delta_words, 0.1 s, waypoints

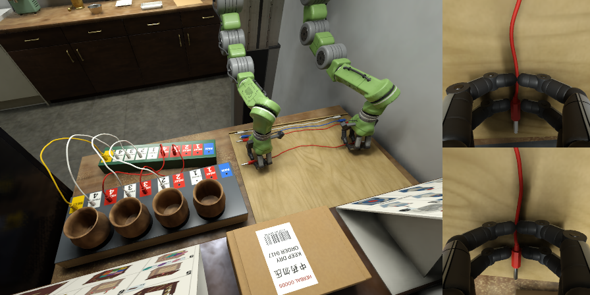R 120 677 521, 0 100 0, 35 0 -94, 0, tips 18 -8 132, 18 8 132, -18 14 131, -18 -14 131. L 513 677 596, 0 100 0, -11 0 99, 0, tips 19 8 132, 18 -7 132, -18 -14 131, -18 14 130. Base. Camera 1544, -3 75 66, 100 4 0

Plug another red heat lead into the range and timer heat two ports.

R left 1 down 3 tipaway 0 open 1t500525476i500464463m500465468r500536467 L down 3 away 1 tipaway 0t500475476i500535463m500536468r500464470 B500500500
